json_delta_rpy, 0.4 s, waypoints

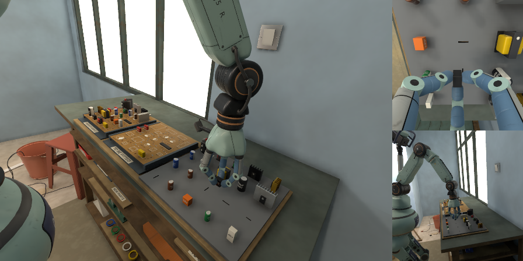R 402 -211 891, 0 -1 -100, 86 -51 1, 13, tips 0 -15 146, 12 7 147, -12 7 147. Base. Camera 64 -404 1197, 69 59 -42, 68 -73 9

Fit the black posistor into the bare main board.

{"arm": {"position": {"x": -16.9, "y": 141.3, "z": -0.7}, "rotation": {"roll": 0.6, "pitch": 0.3, "yaw": 0.0}, "grip": 0.00, "thumb": {"thumb_x": 0.0, "thumb_y": 3.3, "thumb_z": -1.5}, "index": {"index_x": -5.0, "index_y": -3.0, "index_z": -2.7}, "middle": {"middle_x": 4.1, "middle_y": -2.1, "middle_z": -1.7}}, "base": {"forward": -0.2, "left": -0.1, "turn_left": 0.0}}
